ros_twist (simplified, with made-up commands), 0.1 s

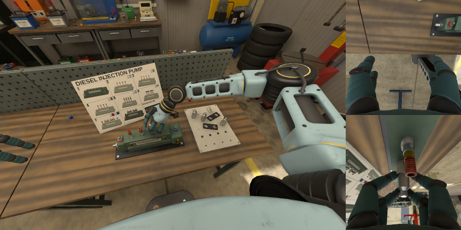R 424 31 145, -8 62 -78, -99 -12 0, 20, tips 19 -17 130, 19 19 130, -19 4 130, -19 -5 130. L 315 398 306, 0 0 -100, 0 -100 0, 112, tips 19 66 131, 19 -66 131, -19 -66 131, -19 66 131. Base. Head -13 52. Camera 126 -15 596, 60 -14 -78, -22 -98 0

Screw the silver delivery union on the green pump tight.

right_twist: {linear: {x: 0.009, y: 0.000, z: -0.002}, angular: {x: -0.04, y: -0.03, z: -0.95}}
right_gripper: {position: 0.005}
right_thumb: {thumb_x: 0.000, thumb_y: 0.000, thumb_z: 0.000}
right_index: {index_x: 0.000, index_y: 0.000, index_z: 0.000}
right_middle: {middle_x: 0.000, middle_y: 0.000, middle_z: 0.000}
right_ring: {ring_x: 0.000, ring_y: 0.000, ring_z: 0.000}
left_twist: {linear: {x: 0.000, y: 0.000, z: 0.000}, angular: {x: 0.00, y: 0.00, z: 0.00}}
left_gripper: {position: 0.112}
left_thumb: {thumb_x: 0.000, thumb_y: 0.000, thumb_z: 0.000}
left_index: {index_x: 0.000, index_y: 0.000, index_z: 0.000}
left_middle: {middle_x: 0.000, middle_y: 0.000, middle_z: 0.000}
left_ring: {ring_x: 0.000, ring_y: 0.000, ring_z: 0.000}
cmd_vel: {linear: {x: 0.000, y: 0.000}, angular: {z: 0.00}}
head: {pan: 0.00, tilt: 0.00}
